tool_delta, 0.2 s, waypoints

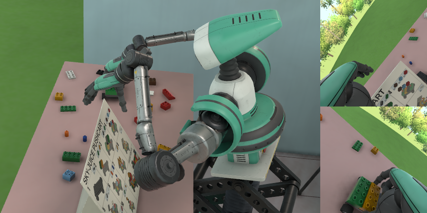R -105 1196 1883, 1 100 -1, -100 1 -4, 44, tips 15 7 124, 15 87 125, 6 45 62, -10 43 56, -22 41 51. L -92 929 1350, 0 100 0, 93 0 -38, 96, tips 15 12 123, 21 -106 124, 4 -106 125, -12 -107 122, -28 -104 102. Base. Camera 1251, 5 57 82, 100 -8 0

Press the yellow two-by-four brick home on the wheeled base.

R500500490500500498509t500494500i500507500m500499507r500498504l501497504 L500500500 B501500500
